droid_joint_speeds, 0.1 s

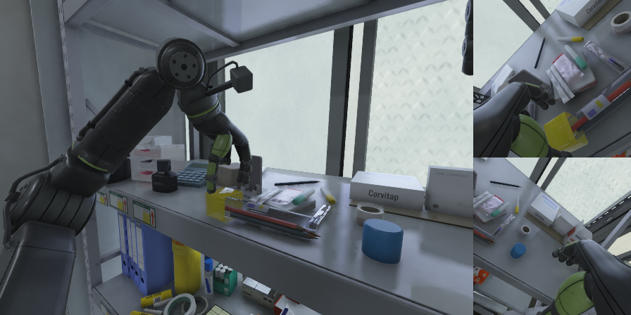R joints 165 -1 -92 42 -61 115 -131, 296 12 1551, 0 0 -100, 100 0 0, 96, tips 15 -12 123, 21 106 124, 4 106 125, -13 107 122, -28 104 102. L joints 140 55 -83 90 96 -110 33, 400 318 1393, -1 6 -100, -100 1 1, 76, tips 15 -1 125, 23 -92 126, 7 -92 126, -10 -40 66, -22 -39 60. Torso joints 465. Camera 95 60 1495, 78 61 -14, 62 -79 0

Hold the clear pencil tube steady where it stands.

[0.00, -0.04, -0.01, -0.08, -0.01, 0.02, -0.04, 0.00, 0.000, 0.000, 0.000, 0.000, 0.000, 0.000, 0.000, 0.000, 0.000, 0.000, 0.000, 0.000, 0.000, 0.000, 0.000, 0.32, -0.17, -0.54, 0.26, -0.16, 0.02, -0.14, 0.21, 0.000, 0.000, 0.000, 0.000, 0.000, 0.000, 0.000, 0.000, 0.000, 0.000, 0.000, 0.000, 0.000, 0.000, 0.000, -0.007]
